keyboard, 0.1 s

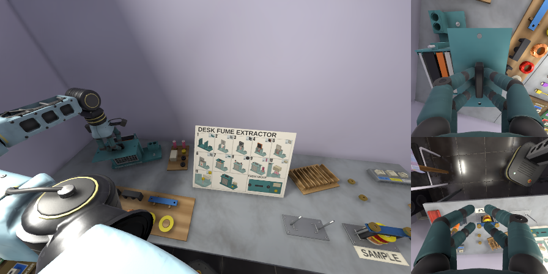R 626 306 -67, 0 100 0, -98 0 20, 15, tips 19 -16 131, 19 16 131, -19 16 131, -19 -15 131. L -392 426 413, 0 100 2, 24 2 -97, 7, tips 19 11 130, 19 -12 131, -19 -12 131, -19 12 130. Base. Head 36 42. Camera 628, 0 67 74, 100 0 0

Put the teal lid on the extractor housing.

L> a1 r1 x7
